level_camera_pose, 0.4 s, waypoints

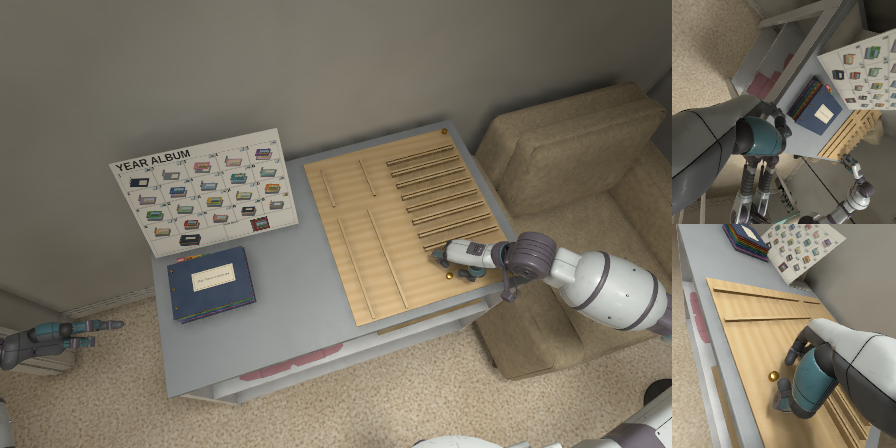R 318 1042 374, 0 100 2, -84 -1 54, 14, tips 24 34 133, 26 82 135, 8 54 93. L -528 901 170, 100 -2 4, -1 -96 -27, 0, tips 44 -96 117, 40 -136 150, 8 -50 80. Base. Camera 1080, 0 90 44, 100 0 0
R580761344500600502416499554014t500500500i500500500m500500500 L368725293600498504499404473000t500500500i500500500m500500500 B500500500

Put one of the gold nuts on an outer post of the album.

R580761344500600502416499554015i500501500 L368727292594482529483402495000t500499500
